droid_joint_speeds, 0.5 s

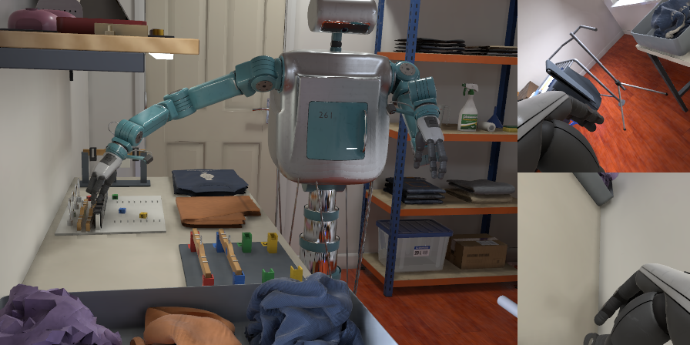R joints -43 58 42 82 52 -35 1, 272 -749 111, -5 -30 -95, 91 -41 8, 5, tips 15 31 124, 16 60 125, 6 43 73. L joints 47 4 -24 103 6 -106 26, 545 118 266, 0 0 -100, -100 0 0, 96, tips 15 12 123, 21 -106 124, 4 -106 125. Torso joints 375. Base. Camera 1902 -547 548, -96 16 -21, 15 99 4

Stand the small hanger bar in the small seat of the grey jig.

[-0.14, -0.35, 0.47, -0.29, 1.25, -0.17, -2.21, 0.92, 0.000, 0.000, 0.000, 0.000, 0.000, 0.000, 0.000, 0.000, 0.000, 0.00, 0.00, 0.00, 0.00, 0.00, 0.00, 0.00, 0.00, 0.000, 0.000, 0.000, 0.000, 0.000, 0.000, 0.000, 0.000, 0.000, -0.001, 0.000, 0.000, 0.000]
